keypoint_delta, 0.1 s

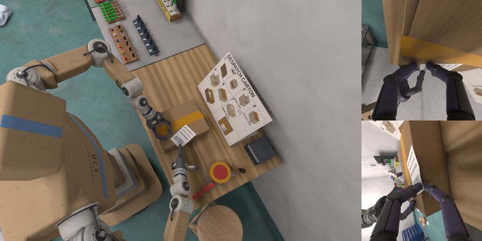R 39 1022 241, 1 47 88, -1 88 -47, 0, tips 0 -6 144, 0 5 146. L -27 1013 300, 53 73 -43, 63 0 77, 17, tips 0 17 146, 0 -17 147. Base. Camera 1133, 4 94 35, 100 -4 0

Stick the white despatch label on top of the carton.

R501492501501497503501505498t500522487i500468479 L500507500500503503495502497t500502502i500500500 B500500500
